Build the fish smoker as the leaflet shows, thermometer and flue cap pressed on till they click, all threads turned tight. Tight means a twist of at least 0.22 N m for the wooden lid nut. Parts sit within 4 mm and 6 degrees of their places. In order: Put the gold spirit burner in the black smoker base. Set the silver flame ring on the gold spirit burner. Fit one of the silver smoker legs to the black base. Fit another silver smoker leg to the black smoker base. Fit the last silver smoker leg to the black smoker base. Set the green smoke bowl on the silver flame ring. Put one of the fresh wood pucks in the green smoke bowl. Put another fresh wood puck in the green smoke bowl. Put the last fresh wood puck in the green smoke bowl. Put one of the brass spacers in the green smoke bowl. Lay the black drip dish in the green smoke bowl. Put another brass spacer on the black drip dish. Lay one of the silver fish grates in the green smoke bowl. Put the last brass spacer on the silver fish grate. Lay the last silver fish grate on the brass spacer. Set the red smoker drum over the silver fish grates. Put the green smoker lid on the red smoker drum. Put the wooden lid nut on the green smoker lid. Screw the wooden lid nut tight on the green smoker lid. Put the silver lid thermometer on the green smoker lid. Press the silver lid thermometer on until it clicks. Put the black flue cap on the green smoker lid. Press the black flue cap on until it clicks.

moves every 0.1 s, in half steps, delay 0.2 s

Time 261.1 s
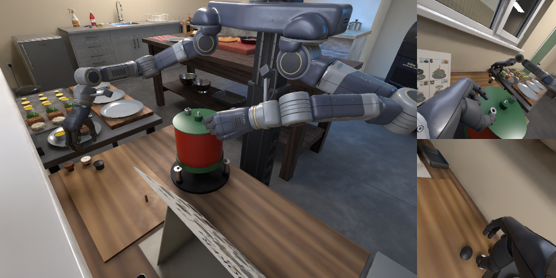C534 R385615407504600500464501407047t515516625i524578625m506578625r490540566l478539560e427572502 L502578389461550577589499546020t515478625i515429626m507457574r490460566l478461560e623562372

R411544498499510504500
R428534498499508504500
R452524498500508503500
R476510499500504503500
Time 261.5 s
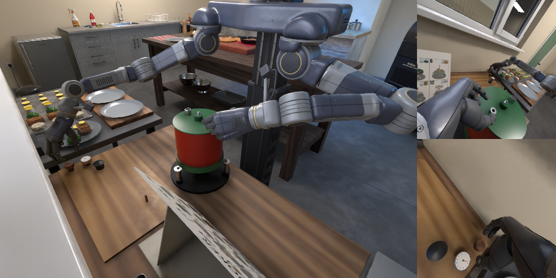C534 R365626407501600500457500410048t515516625i524579625m506579625r490540566l478539560e427571490 L502578389461550577589499546020t515478625i515429626m507457574r490460566l478461560e623562372

hold
hold
hold
hold
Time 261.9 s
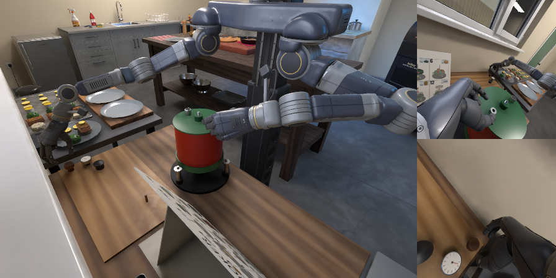C534 R360628407500600500455500411048t515516625i524579625m506579625r490540566l478539560e427570483 L502578389461550577589499546020t515478625i515429626m507457574r490460566l478461560e623562372

hold
L500500500
L501500499
L503500500
hold
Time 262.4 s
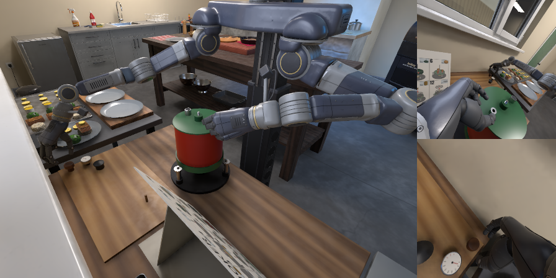C534 R360628407500600500455500411048t515516625i524579625m506579625r490540566l478539560e427570484 L502579389461550577589499545020t515478625i515429626m507457574r490460566l478461560e623562372

hold
R515514493m500499500
R527528487t500502500i500498500m500497500
R520532491t500505499m500498500
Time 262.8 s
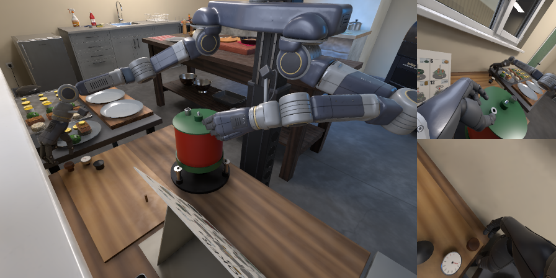C534 R361628406500600500455500411048t515516625i524579625m506579625r490540566l478539560e427570484 L502579389461550577589499546020t515478625i515429626m507457574r490460566l478461560e623563373

R507526498t500503500i500497500m500497500
R503518503t500504500i500495500m500495500
R503510503t500503500
Rt500504500i500496500m500495500
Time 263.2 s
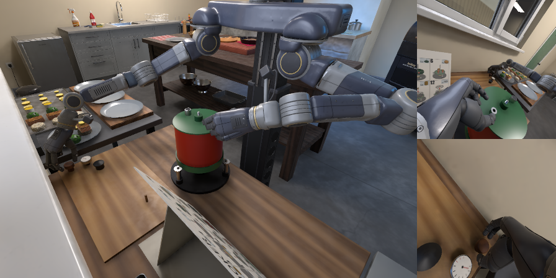C534 R364635404500600500455500411041t515519624i524576625m506576625r490540566l478539560e428573483 L502579389461550577589499546020t515478625i515429626m507457574r490460566l478461560e623563373

Rt500504500i500496500m500495500
R501498501t500504500i500496500m500495500
Rt500504500i500496500m500495500
Rt500499500i500496500m501500500
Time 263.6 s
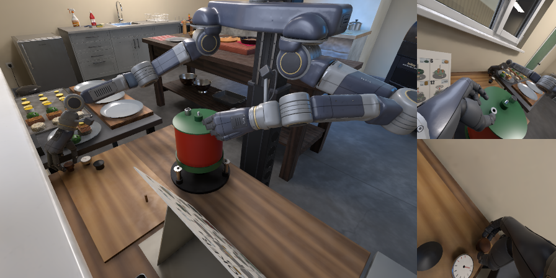C534 R364636405500600500455500411031t515523624i524570625m506569625r490540566l478539560e429574482 L502579389461550577589499546020t515478625i515429626m507457574r490460566l478461560e623563373

Rt500499500i500496500m500501500
Rt500503499i499500500m500498499
Rt501510498i499499499m500495498r500500499l501501499
R501496501m500496499r500500497l501500497
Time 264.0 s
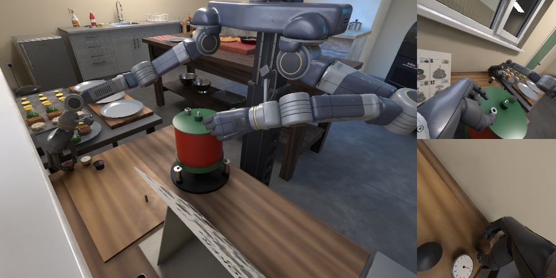C534 R364636404500600500455500411029t515523625i524566625m506568625r490540566l478539560e429574482 L502579389461550577589499546020t515478625i515429626m507457574r490460566l478461560e623563373

R503480503i500497499m500496499l501500497e493488507
R506458503t500509498i500496499m500495499r500500497
R524440504500490500500t500510498i500495499r500500497l501500497
R545426502500478500500m499494498r500500497
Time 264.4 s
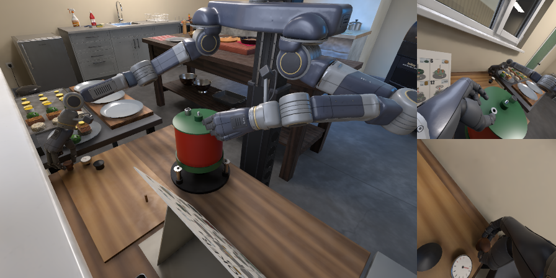C534 R364633405500600500455500411027t515525624i524568625m507567625r490540563l479539557e428573483 L502579389461550577589499546020t515478625i515429626m507457574r490460566l478461560e623563373

R561422503500472500500t501511498r500500497l500500498
R569424500500468500500t501512497i499495499m500493497r500500497l500500498e491484533
R572426500500466500500t501514497i499494499l500501498e489478526
R572424500501466499500m500493498r500501498
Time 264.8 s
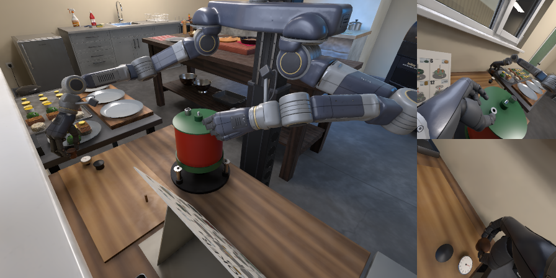C534 R374617405499600500470500405026t515526624i524567625m506567625r490540560l479539554e426571492 L502579389461550577589499545020t515478625i515429626m507457574r490460566l478461560e623563373

R574424501500466497500l500501499
R575424500500466497500l500501499
R572424500500466500500i499493498r499501499
R572424500500464500500e490466496
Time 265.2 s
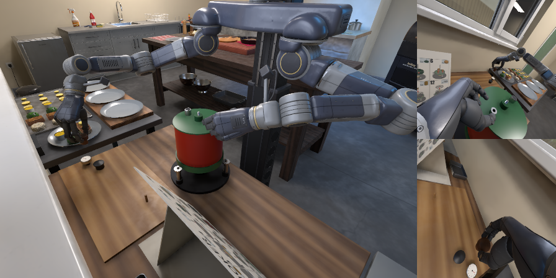C534 R390601404500600500495500400026t515526624i524567625m506567625r490541558l479540552e425566497 L502579389461550577589499545020t515478625i515429626m507457574r490460566l478461560e623563372

R572424500500466497500
R574424498500466497500r500501499l500501499
R574426498500466500500
R575428500500466500500
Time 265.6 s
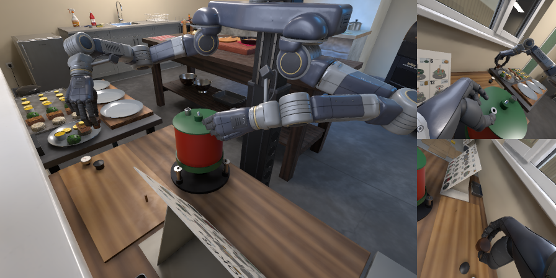C534 R406584404500600500521500402026t515526624i524567625m506567625r490541557l478541551e423560497 L502579389461550577589499545020t515478625i515429626m507457574r490460566l478461560e623563372

R581434499501464499500
R585446501501464499500e497470475
R591462501499466499500
R593474501499466499500
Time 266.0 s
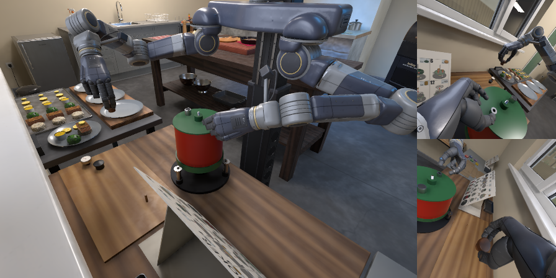C534 R424569403499600500547501412026t515526624i524567625m506567625r490542556l478542551e421554492 L502579389461550577589499546020t515478625i515429626m507457574r490460566l478461560e623563372

R599488500501464499500
R602500500501466499500
R603506499500466500500e506508467
R602508500500466500500e508502463
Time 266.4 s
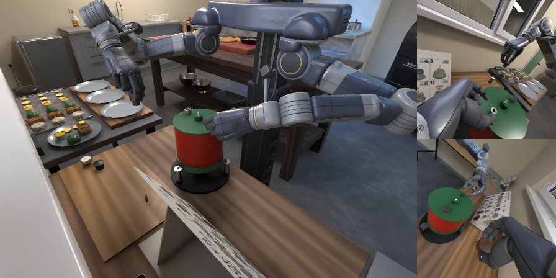C534 R445565403499600500569500428026t515526624i524567625m506567625r490542556l478542551e422552486 L502579389461550577589499545020t515478625i515429626m507457574r490460566l478461560e623563372

R602508500500468500500e510504457
R602508500500468497500e514506450
R602508500500466497500e516504449
R599508500500468500500
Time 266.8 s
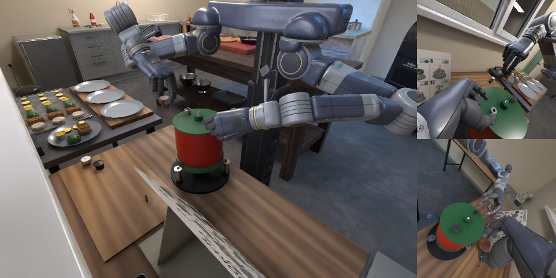C534 R468567402499600500585501448026t515526624i524567625m506567625r490542556l478542551e423553478 L502579389461550577589499545020t515478625i515429626m507457574r490460566l478461560e623562372

R581504502500474500500
R555502503500482500500
R528502502499490499500
hold
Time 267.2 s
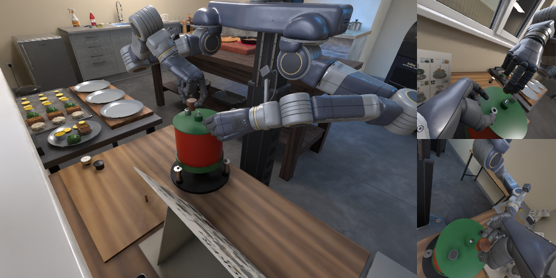C534 R487569401499600500595501468026t515526624i524567625m506567625r490542556l478542551e427553466 L503579389461550577589499546020t515478625i515429626m507457574r490460566l478461560e623563372

hold
hold
hold
hold
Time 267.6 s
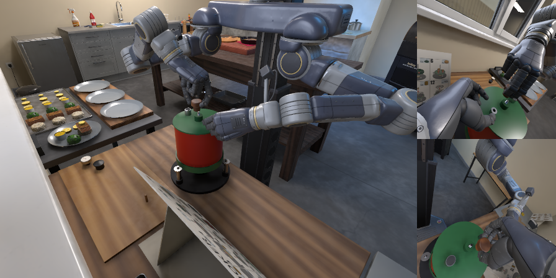C534 R489569401500600500596500471026t515526624i524567625m506567625r490542556l478542551e428553464 L502579389461550577589499545020t515478625i515429626m507457574r490460566l478461560e623563372

R499500504
hold
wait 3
R502500507
R503504511
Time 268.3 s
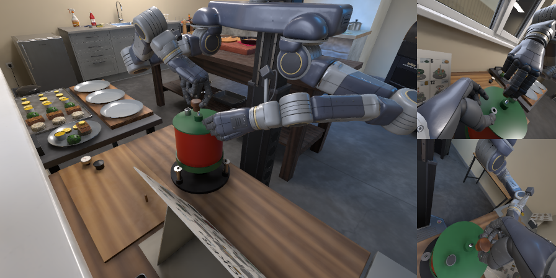C534 R489569401500600500596500470026t515526624i524567625m506567625r490542556l478542551e428554464 L503579389461550577589499546020t515478625i515429626m507457574r490460566l478461560e623563372

R503504514
R503504514
R502504513
R502506513
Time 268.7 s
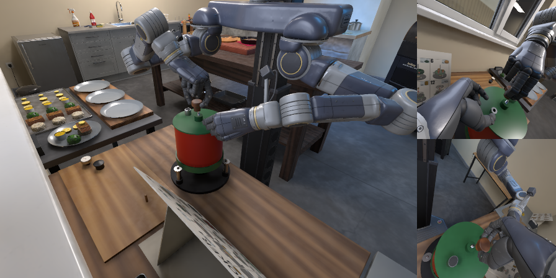C534 R490570403500600500596500470026t515526624i524567625m506567625r490542556l478542551e428554465 L503579389461550577589499546020t515478625i515429626m507457574r490460566l478461560e623563372

R503506511499500499500
R503506511
R502506507
R502508504
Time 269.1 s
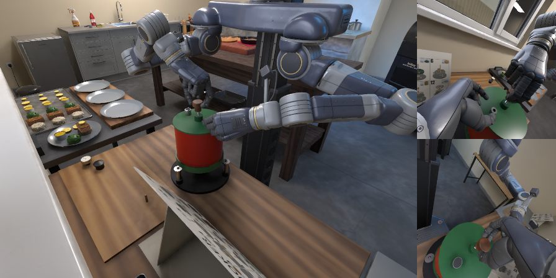C534 R490571405500600499596500470026t515526624i524567625m506567625r490542556l478542551e428556467 L503579389461550577589499546020t515478625i515429626m507457574r490460566l478461560e623563372

R500510503
R500508503
R500508503
R500508503
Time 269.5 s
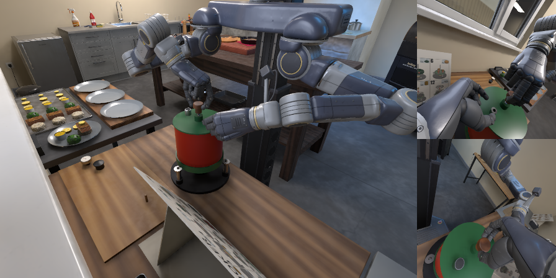C534 R490573406501600499596499470026t515526624i524567625m506567625r490542556l478542551e428558467 L503579389461550577589499546020t515478625i515429626m507457574r490460566l478461560e623563372

R500508503
R499510504
R500498503
R500498503
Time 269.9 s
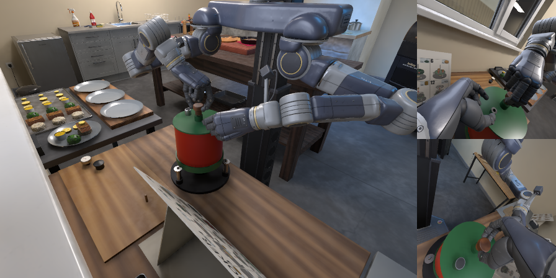C534 R490574405501600499595499470026t515526624i524567625m506566625r490542556l478542551e428559468 L503579389461550577589499546020t515478625i515429626m507457574r490460566l478461560e623563372

hold
hold
hold
hold
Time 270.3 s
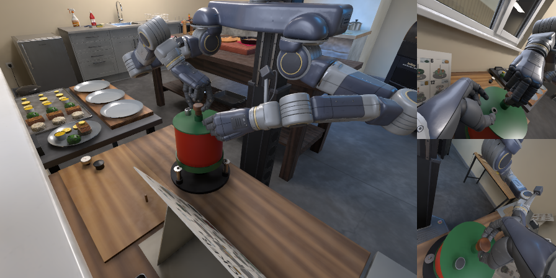C534 R490574405501600499596499470026t515526624i524567625m506567625r490542556l478542551e428559468 L503579389461550577589499546020t515478625i515429626m507457574r490460566l478461560e623563372

R500500503501514501500 L497510511
R500500503501532501500t500513497i499494499m500492497r500501500 L496520521t500499500i499502500
R499500504500562503500 L495520523
R499500504500588500500e481480546 L495518520i500502500
R499500504500598500500 L493514521t501494499i501506499m500500499r500500499
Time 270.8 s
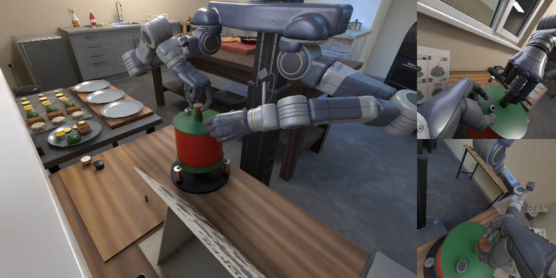C534 R490574405500600500589500454026t514526624i524567625m506566625r490543556l478542551e427558469 L502582391461550577589499545019t515477625i515429626m507457574r490460566l478461560e623564373

R499500504500598500500e493474507 L493512519t500496500i500505500m499500500r501500500
R500500503499598501500e504478476 L496508510t500496500i500506500r501500500
R500500503499598501500 L499502504t500497500i500505500m500500501r500500501
R500500503500600500500 Lt499496500i500506500r499500500
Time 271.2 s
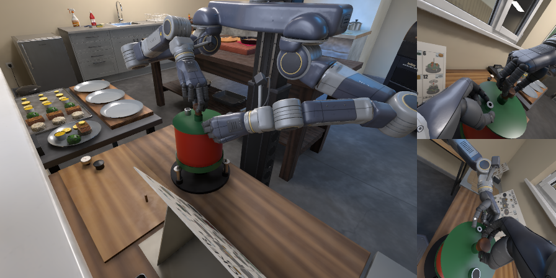C534 R490574406500600500534500406026t514526624i524567625m506567625r490543556l478542551e424553476 L501585395461550577589499546012t516473624i515435626m506457574r490460566l478461559e622565372

R500500503500602500500t503513497e535440411 Lt499496500i500506500
R503500503500600500500e549406414 Lt499496500i500506500
R503500503500598500500t502512497m500493497e558374431 Lt499500500i501507500
R501500501499568501500t501506499i499498499m500497499e543400461 Lt499497499i500505499
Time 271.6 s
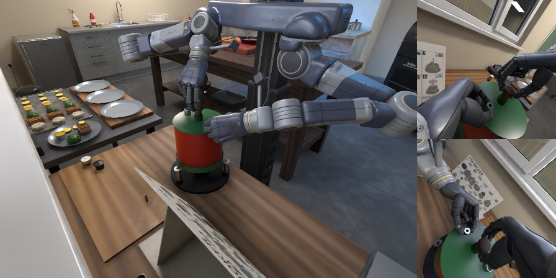C534 R490574406500600500460500408026t514526624i524567625m506567625r490543556l478542551e429543461 L500585395461550577589500546006t516470625i516440626m506457575r490460566l478461559e622565372

R501498501499524499500t499500500i500501500m500501500e520448494 Lt500490497i501509496m500500498r500500498l501500499
R500500503500470497500t500499500i500502500m500502500 Lt500485495i502513494m500500497r500500497l501500497
R497500503501426499500t501497500i500503500m500503500e447522573 Lt501484495i503515494m500500497r500500497
R499500504500406500500t500496500i500504500m500504500 Lm500500497r500500497l501500497
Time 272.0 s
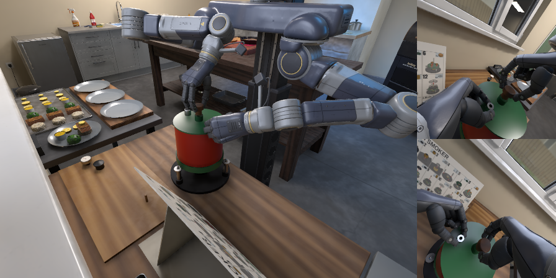C534 R491574406500600500431500428028t513524625i524568625m506568625r490543556l478542551e437523452 L501585395461550577589500546005t516470624i516442626m506457573r490460565l479461559e622565372

R500498503500402500500t500496500i500505500m500505500r500498502l500499501e443558595 Lm500500497r500500497
R500498503499402499500t501497500r500499504l501498505 Lm500500497r500500497l501499498
R501498501499406499500t501499500r500497505l500499504 Lt499488497i501513496m500500497r500500497l500500498
R501498501499408499500r500499506l501498504 Lt499494499i500507498m500500497l500500498
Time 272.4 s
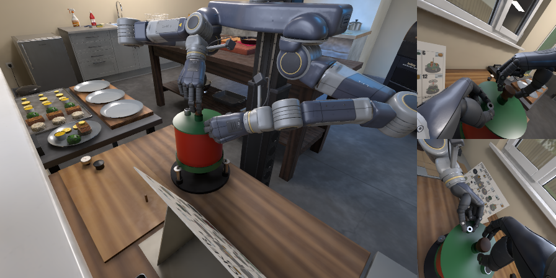C534 R490575406499600501494501400037t514520625i524573625m506573625r490542557l478541551e426531470 L501585395461550577589499545004t516469624i517443626m506457570r490460561l479461555e622565372

R500498500499408499500l501498503 Lt500493498m500500497r500499498l500499498
R499498501499406499500r500501503l501499503e505552491 Lt500490498i501509497m500500497r500499498
R500500503500402500500r500500502 Lt500488497i502511496l500499499
R501500501499400501500r500500502 Lt500487496i502512495m500499498r500499498l500499499
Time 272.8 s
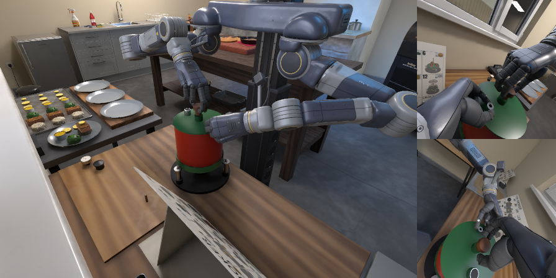C534 R490574406500600500560501420039t515520624i524574625m506574625r490540564l479538557e422546479 L500585395461550577589499546005t516470624i516443626m507456566r490460558l479460553e622565372

R501500501499398501500l500500501e525508433 Lt500485496i502514495
R500500503500398500500l500500501e527486431 Lt501485495r500499499l500499499
R500498503500398500500 Lm500499499r499498499
R501498501500398500500t500506500i500495500m500495500e539472424
